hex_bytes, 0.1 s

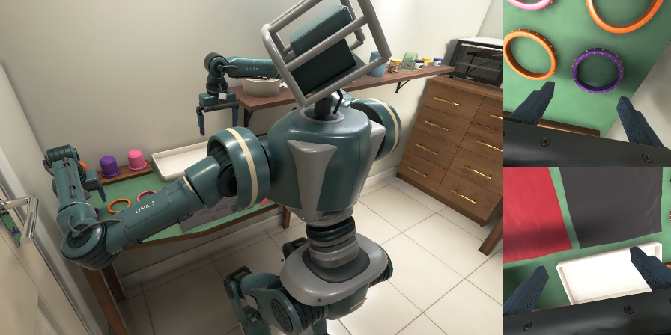R -102 409 864, 0 100 0, -87 0 -49, 110. L -509 587 671, -12 96 26, -87 3 -50, 84. Base. Camera 1374, 1 55 84, 100 -2 0

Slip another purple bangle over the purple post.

80080080080080080000083E8188038008008003B9800800800
